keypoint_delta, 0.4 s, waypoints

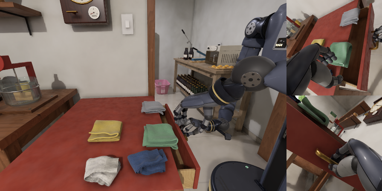R 209 454 599, -79 61 -3, -61 -79 -4, 1, tips 15 37 124, 21 53 126, 4 54 124, -12 57 121, -28 53 109. L 155 243 372, -6 100 7, 66 10 -75, 44, tips 15 -17 124, 21 -77 125, 4 -76 125, -13 -77 122, -28 -79 109. Base. Camera 1161, -1 35 94, 100 3 0

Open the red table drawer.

R513500502497497498502504499t504533483i497478490m500492496r501497498l501497499 L500500500498499504504500497t500500500i500500500m500500500r500499500l500500500 B500500500
